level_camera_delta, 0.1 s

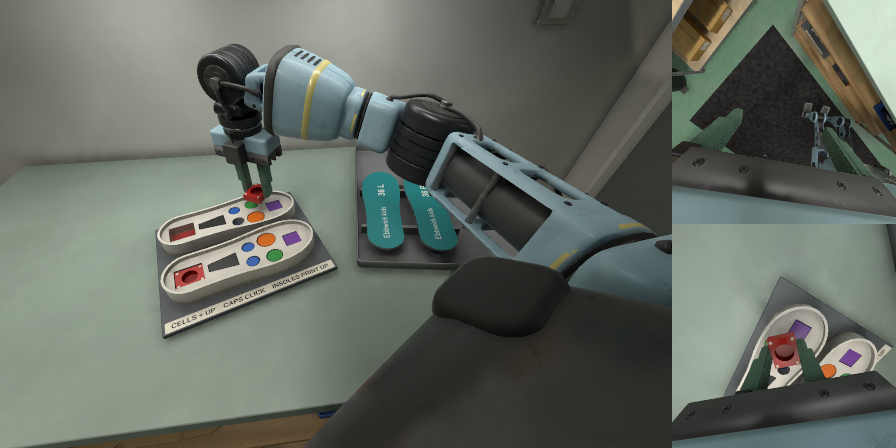R -157 342 464, 0 100 -1, 93 -1 -36, 35. L -514 102 -225, 0 100 0, 75 0 66, 110. Base. Head -41 44. Camera 422, 0 69 72, 100 0 0

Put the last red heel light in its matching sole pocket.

R453500471500531500495 L500500500500500500500
